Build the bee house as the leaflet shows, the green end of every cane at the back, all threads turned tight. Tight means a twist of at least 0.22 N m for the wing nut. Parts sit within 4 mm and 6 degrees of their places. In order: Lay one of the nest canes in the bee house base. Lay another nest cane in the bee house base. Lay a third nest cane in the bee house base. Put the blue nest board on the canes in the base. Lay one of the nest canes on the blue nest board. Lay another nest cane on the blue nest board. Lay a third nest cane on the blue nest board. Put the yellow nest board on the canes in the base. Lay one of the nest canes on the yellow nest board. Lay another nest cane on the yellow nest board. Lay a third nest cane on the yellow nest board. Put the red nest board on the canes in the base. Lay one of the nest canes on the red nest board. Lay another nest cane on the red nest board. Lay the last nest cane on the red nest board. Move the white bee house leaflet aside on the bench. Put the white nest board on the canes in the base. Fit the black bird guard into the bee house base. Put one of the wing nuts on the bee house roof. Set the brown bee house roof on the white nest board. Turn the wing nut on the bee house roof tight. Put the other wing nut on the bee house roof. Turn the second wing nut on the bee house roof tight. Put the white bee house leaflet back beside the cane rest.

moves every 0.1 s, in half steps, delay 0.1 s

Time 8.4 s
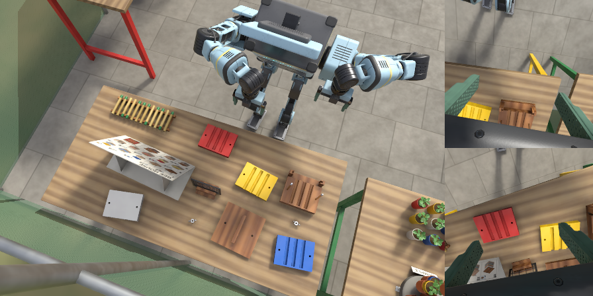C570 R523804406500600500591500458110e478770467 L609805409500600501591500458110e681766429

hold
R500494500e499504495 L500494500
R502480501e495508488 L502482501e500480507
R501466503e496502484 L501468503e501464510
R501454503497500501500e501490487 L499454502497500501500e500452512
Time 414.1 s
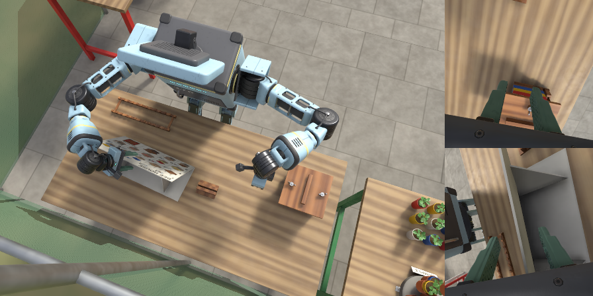C570 R397824356551582528463550421056e345789413 L531808328500600500535500594034e590774374

R495426497
R497418498
R500416500
R500422500e513454494
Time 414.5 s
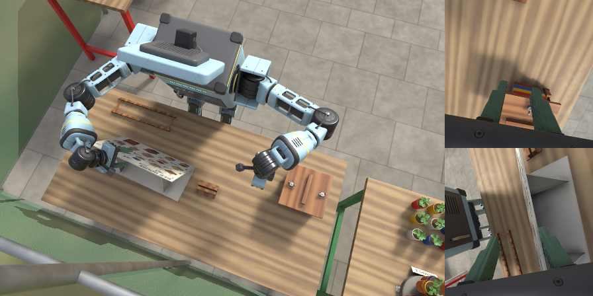C570 R396808355551582527463550421056e347782412 L531808328500600500535500594034e590774374

R500442500e510452499
R500462500e507462500
R500482500e505482496
Re501496498
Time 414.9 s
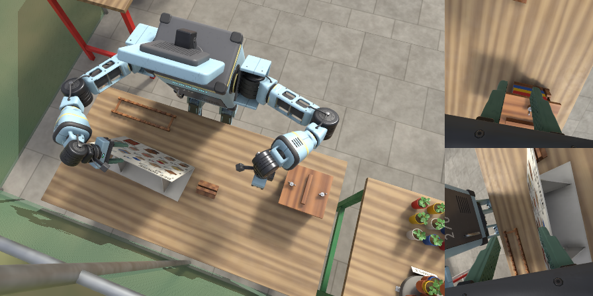C570 R396795355551582528463550421056e349773411 L531808328500600500535500594034e590775373

hold
hold
hold
hold
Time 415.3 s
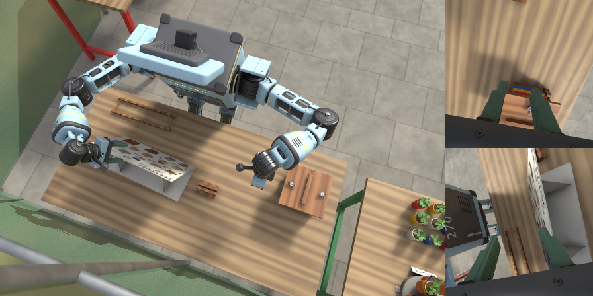C570 R396794355551582528463550421056e349772411 L531808328500600500535500594034e590775373

hold
hold
hold
hold
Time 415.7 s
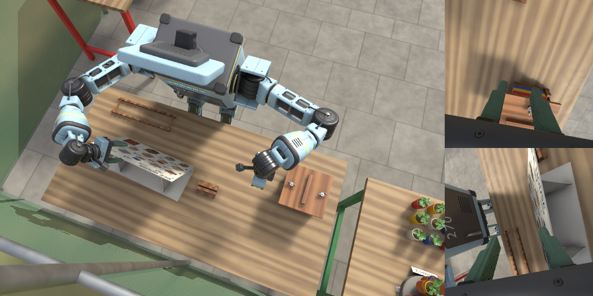C570 R396795355551582528463550421056e349773411 L531808328500600500535500594034e590775373

done
